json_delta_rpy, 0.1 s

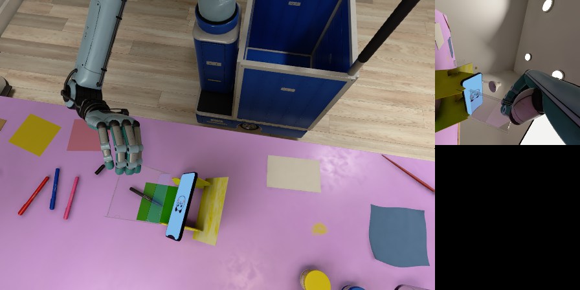R 305 818 930, -43 88 -22, -72 -17 68, 0, tips 18 48 146, 23 62 149, 5 62 148, -14 58 144, -33 61 130. Camera 83 920 1446, 7 -34 -94, -99 -17 -1

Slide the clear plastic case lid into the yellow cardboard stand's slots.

{}
